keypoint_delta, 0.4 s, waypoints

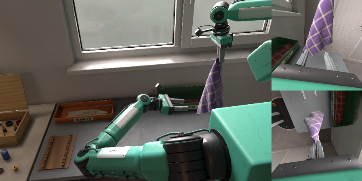R 365 428 937, 17 98 2, -9 0 100, 2. L 209 660 919, 97 18 14, 14 1 -99, 50. Base. Camera 829, -2 52 85, 100 4 0

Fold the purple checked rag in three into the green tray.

R501500501498499503499499494 L500500500 B500500500
